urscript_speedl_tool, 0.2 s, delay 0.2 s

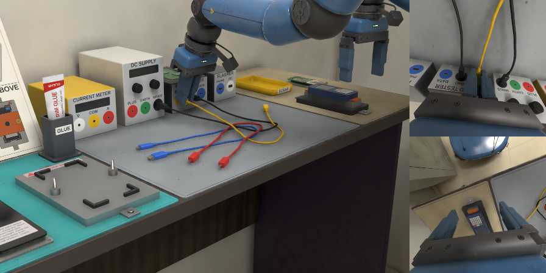R 350 299 1271, 0 100 0, -83 0 -56, 94. L -46 357 1287, -25 93 26, -71 0 -70, 11. Base. Camera 400, 0 33 94, 100 0 0

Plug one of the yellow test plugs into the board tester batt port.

speedl(in_tool([0.000, 0.000, 0.000, 0.00, 0.00, 0.00]), a=5) # right
rq_move(0) # right
speedl(in_tool([0.000, 0.000, 0.000, 0.00, 0.00, 0.00]), a=5) # left
rq_move(190) # left
set_base([0.000, 0.000, 0.00])
